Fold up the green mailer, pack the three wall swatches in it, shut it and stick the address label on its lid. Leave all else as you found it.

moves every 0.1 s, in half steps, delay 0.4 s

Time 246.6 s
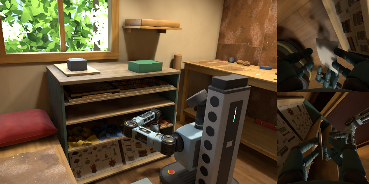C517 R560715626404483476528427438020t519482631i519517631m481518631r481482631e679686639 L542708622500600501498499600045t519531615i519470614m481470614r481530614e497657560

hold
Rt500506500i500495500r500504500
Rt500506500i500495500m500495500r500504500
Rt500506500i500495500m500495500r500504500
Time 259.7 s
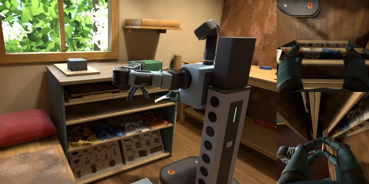C517 R565618622402521507521598498000t519496631i519506631m481504630r481493630e695607610 L508612588500600500414500449112t519566631i519434631m481434631r481566631e484558515

R501432499e499444501 L501434499e500442503
R501432499e499442501 L501434499e500440503
R500438500e499442501 L501436499e500440503
R500440500e499442501 L501438499e500442503
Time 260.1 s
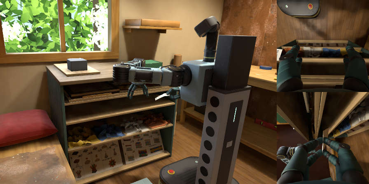C517 R565613622402521507521598498000t519496631i519506631m481504630r481493630e695602610 L508606588500600500414500449112t519566631i519434631m481434631r481566631e484553515

R500440500e499442501 L501440499e500442503
R501440499e499442501 L501440499e500442503
R501442499e500442500 L501444499e500442503
R501442499e500442500 L501442499e500442503
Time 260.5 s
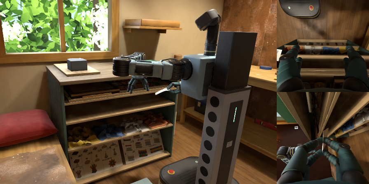C517 R565602622402521507521598498000t519496631i519506631m481504630r481493630e695593610 L508596588500600500414500449112t519566631i519434631m481434631r481566631e484544515

R501440499e500442500 L501440499e500442503
R501442499e500442500 L501442499e500442503
R501440499e499442501 L501440499e500442503
R501442499e499442501 L501442499e500442503
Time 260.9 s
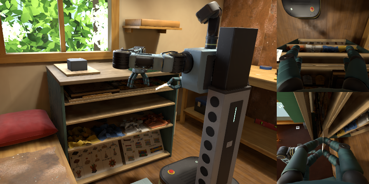C517 R565593622402521507521598498000t519496631i519506631m481504630r481493630e695584610 L508586588500600500414500449112t519566631i519434631m481434631r481566631e484534515

R501440499e500442503 L501440499e500442503
R501442499e499444501 L501442499e500444503
R501444499e500444500 L501444499e500444503
R501442499e500444500 L501442499e500444503
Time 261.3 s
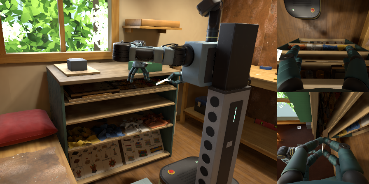C517 R565584622402521507521598498000t519496631i519506631m481504630r481493630e695575610 L508577588500600500414500449112t519566631i519434631m481434631r481566631e484525515

R501444499e500442500 L501444499e500444503
R501442499e500442500 L501442499e500442503
R501442499e500442500 L501442499e500442503
R501442499e499442501 L501440499e500442503
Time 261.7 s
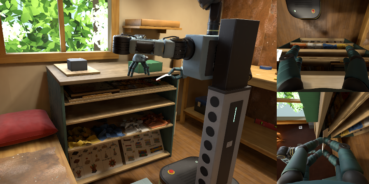C517 R565575622402521507521598498000t519496631i519506631m481504630r481493630e695566610 L508568588500600500414500449112t519566631i519434631m481434631r481566631e484516515

R501440499e500442503 L501438499e500442503
R501442499e500442503 L501442499e500442503
R503442500e499442501 L501442499e500442503
R503444500t500515492i500475485m500479487e500444500 L501444499e500444503
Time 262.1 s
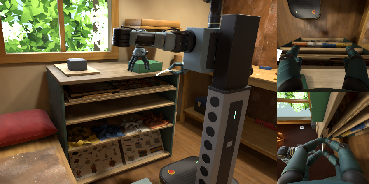C517 R565566622402521507521598498000t519496631i519506631m481504630r481493630e695557610 L508559588500600500414500449112t519566631i519434631m481434631r481566631e484507515

R501442499e500444500 L501442499e500444503
R501442499e499444501 L501442499e500444503
R501442499e499444501 L501444499e500444503
R501448499e500444500 L501448499e500446503
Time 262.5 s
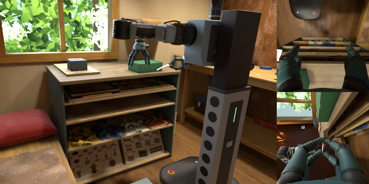C517 R565556622402521507521598498000t519496631i519506631m481504630r481493630e695547610 L507550588500600500414500449112t519566631i519434631m481434631r481566631e484498515

R501456499e499444499 L501456499e499446501
R501466499e499454499 L501464499e499456501
R501476499e500468500 L501474499e499470501
hold
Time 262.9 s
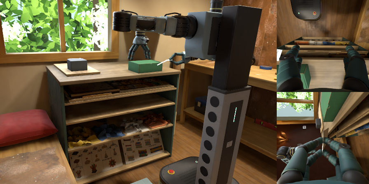C517 R565547622402521507521598498000t519496631i519506631m481504630r481493630e695538610 L507541588500600500414500449112t519566631i519434631m481434631r481566631e484489515

R501492499
hold
hold
hold
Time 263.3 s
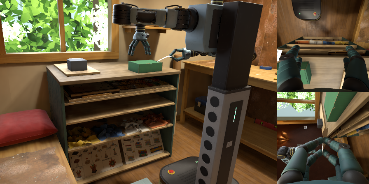C517 R565541622402521507521598498000t519496631i519506631m481504630r481493630e695531610 L507535588500600500414500449112t519566631i519434631m481434631r481566631e484481515

hold
B504500501
B514500503
L501500501 B527501505
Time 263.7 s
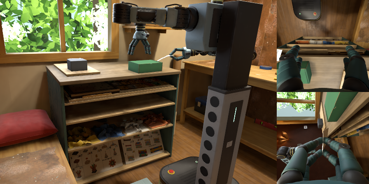C517 R565541622402521507521598498000t519496631i519506631m481504630r481493630e695530610 L507534588500600500414500449112t519566631i519434631m481434631r481566631e484481515

B539502508
B548502510
B552502511
B551502510
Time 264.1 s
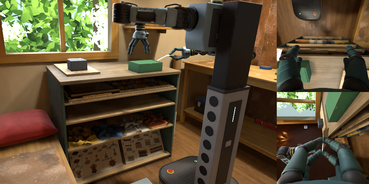C517 R563540624402520507520598499000t519496631i519506631m481504630r481493630e693530612 L506534589500600500414500448112t519566631i519434631m481434631r481566631e483481517

B546502509
B538502508
B527501506
B513500503
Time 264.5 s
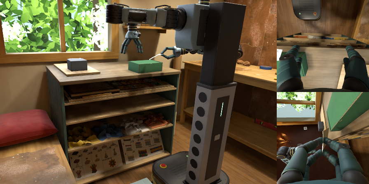C517 R549541640402521504521598499000t519496631i519506631m481504630r481493630e681530630 L493535604500600500416500446112t519566631i519434631m481434631r481566631e474481529

hold
hold
hold
hold
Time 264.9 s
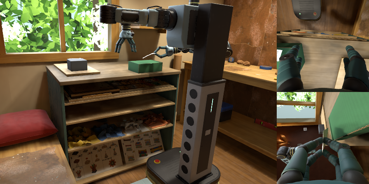C517 R539541651402521502521598499000t519496631i519506631m481504630r481493630e670530644 L483535614500600500417500444112t519566631i519434631m481434631r481566631e465481539

hold
hold
hold
hold
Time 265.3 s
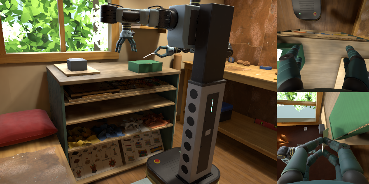C517 R540540650402520502520598500000t519496631i519506631m481504630r481493630e670530645 L484534613500600500417500444112t519566631i519434631m481434631r481566631e465481539

L503498497
Re496516479
Re493530459
Re489544438
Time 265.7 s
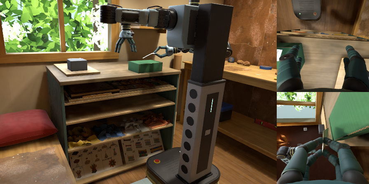C517 R539541650402521502521598499000t519496631i519506631m481504630r481493630e670530645 L484534614500600500417500444112t519566631i519434631m481434631r481566631e465481539

Re484548423
Re475552412
Re467554401
R501500501e461548401 Lt500493500i500508500m500508500r500492500
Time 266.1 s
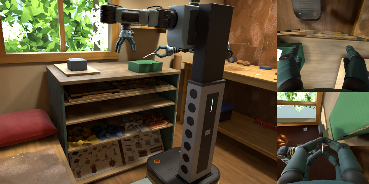C517 R539541651402521502521598499000t519496631i519506631m481504630r481493630e669532643 L484534614500600500417500444112t519566631i519434631m481434631r481566631e465481540

R500498508501500507500e471532433 L503500506t500488500i500512500m500513500r500487500
R497496517501500516500 L504500513499500499500t500489500i500512500m500512500r500488500
R493494535501498530500 L504500524496500499500t500489500i500511500m500511500r500489500
R492492555501500538500e501488550 L507500535494500497500t500489500i500511500m500512500r500489500
